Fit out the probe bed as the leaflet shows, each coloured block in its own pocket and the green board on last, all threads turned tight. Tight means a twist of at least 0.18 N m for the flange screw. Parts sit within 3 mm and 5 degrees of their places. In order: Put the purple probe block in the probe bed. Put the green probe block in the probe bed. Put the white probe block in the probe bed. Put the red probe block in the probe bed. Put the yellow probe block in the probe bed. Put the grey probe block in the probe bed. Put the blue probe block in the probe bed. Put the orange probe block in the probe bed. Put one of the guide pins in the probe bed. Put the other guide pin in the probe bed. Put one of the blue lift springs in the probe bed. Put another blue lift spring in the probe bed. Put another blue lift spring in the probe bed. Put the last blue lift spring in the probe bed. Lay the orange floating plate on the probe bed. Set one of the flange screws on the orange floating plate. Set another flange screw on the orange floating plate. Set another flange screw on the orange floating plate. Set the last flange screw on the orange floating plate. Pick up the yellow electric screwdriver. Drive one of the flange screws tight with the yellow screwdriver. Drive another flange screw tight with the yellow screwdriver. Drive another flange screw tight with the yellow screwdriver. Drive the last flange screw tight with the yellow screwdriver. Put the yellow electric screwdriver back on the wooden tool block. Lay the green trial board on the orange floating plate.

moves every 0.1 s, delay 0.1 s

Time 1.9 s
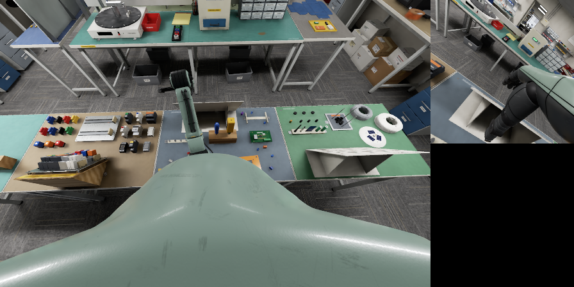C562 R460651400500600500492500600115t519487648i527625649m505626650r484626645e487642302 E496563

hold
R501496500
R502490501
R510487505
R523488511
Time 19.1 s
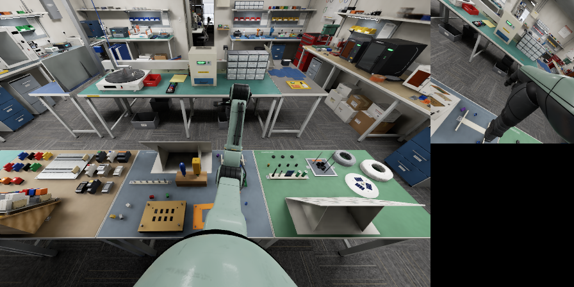C544 R522616418500600500501500600083t520487647i520625648m508552589r487548580e517618326 E500545

R500500500e501507508
Re501507507
Re501506506
Re501505505
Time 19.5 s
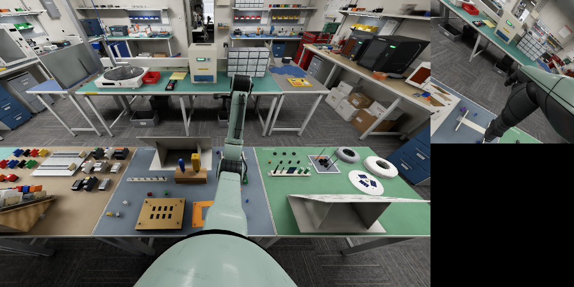C544 R522609418500600500501500600083t520487647i520625648m508552589r487548580e517614329 E500545

R500500500e501503504
Re500503503
hold
hold
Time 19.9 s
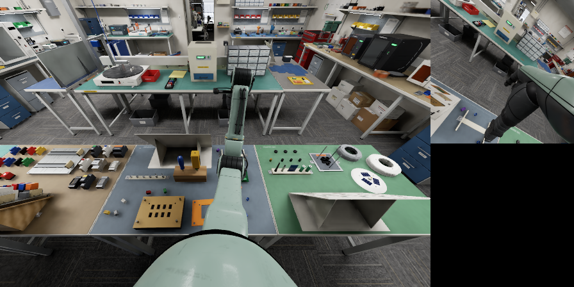C544 R522604418500600500501500600083t520487647i520625648m508552589r487548580e517610331 E500545

hold
hold
hold
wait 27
R496501503500498500500t500503501i499491502
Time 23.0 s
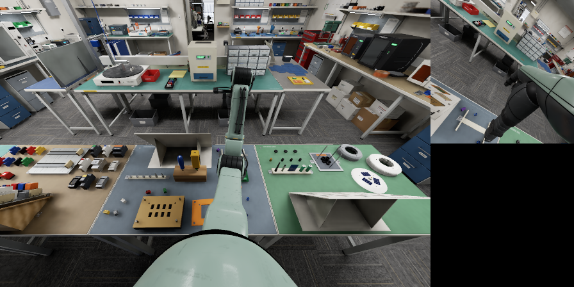C544 R522604418500600500501500600083t520487647i520625648m508552589r487548580e517610331 E500545

R491503507500496500500t500506501i500487502
R485510511500493500500t500509501i500486501
R482518514500490500500t500510500i500488500
R483529513500487500500t500510500i500490500
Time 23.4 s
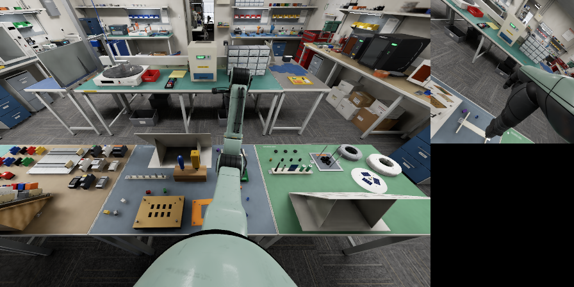C544 R517607421500600500493500600067t520495649i520610650m508552589r487548580e515610331 E500545

R485538511501486500500t500510500i500489500
R489544508501485500500t500511500i500489500
R492546506500484501500t500511500i500489500
R495546504501485501500t500511500i500489500
